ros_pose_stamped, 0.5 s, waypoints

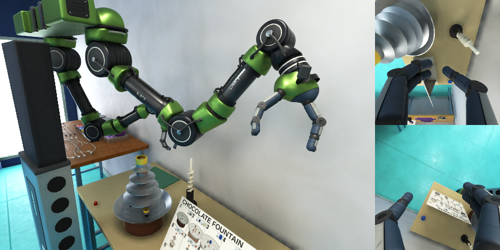R 138 -827 668, -52 -4 -85, -38 91 19, 97, tips 0 -58 146, 12 56 147, -12 56 147. L 396 -220 396, -7 -23 -97, 95 -30 0, 20, tips 0 18 144, 12 -19 145, -12 -19 145. Base. Camera -315 -952 810, 72 63 -28, 66 -75 2
right_pose: {position: {x: 0.1384, y: -0.8269, z: 0.6683}, orientation: {x: 0.215, y: -0.938, z: -0.038, w: 0.268}}
right_gripper: {position: 0.0969}
right_thumb: {thumb_x: 0.0000, thumb_y: -0.0576, thumb_z: 0.1457}
right_index: {index_x: 0.0115, index_y: 0.0564, index_z: 0.1469}
right_middle: {middle_x: -0.0115, middle_y: 0.0562, middle_z: 0.1466}
left_pose: {position: {x: 0.3957, y: -0.2204, z: 0.3963}, orientation: {x: 0.802, y: 0.585, z: -0.095, w: 0.072}}
left_gripper: {position: 0.0195}
left_thumb: {thumb_x: 0.0000, thumb_y: 0.0179, thumb_z: 0.1437}
left_index: {index_x: 0.0115, index_y: -0.0187, index_z: 0.1454}
left_middle: {middle_x: -0.0115, middle_y: -0.0188, middle_z: 0.1453}
base: {forward: 0.0000, left: 0.0000, turn_left: 0.000}

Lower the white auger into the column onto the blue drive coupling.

right_pose: {position: {x: 0.1385, y: -0.8271, z: 0.6681}, orientation: {x: 0.214, y: -0.938, z: -0.038, w: 0.268}}
right_thumb: {thumb_x: 0.0000, thumb_y: -0.0586, thumb_z: 0.1456}
right_index: {index_x: 0.0115, index_y: 0.0569, index_z: 0.1469}
right_middle: {middle_x: -0.0115, middle_y: 0.0571, middle_z: 0.1469}
left_pose: {position: {x: 0.5069, y: -0.2532, z: 0.3534}, orientation: {x: 0.792, y: 0.610, z: -0.003, w: 0.004}}
left_gripper: {position: 0.0252}
left_thumb: {thumb_x: 0.0000, thumb_y: 0.0216, thumb_z: 0.1454}
left_index: {index_x: 0.0115, index_y: -0.0207, index_z: 0.1463}
left_middle: {middle_x: -0.0115, middle_y: -0.0209, middle_z: 0.1462}
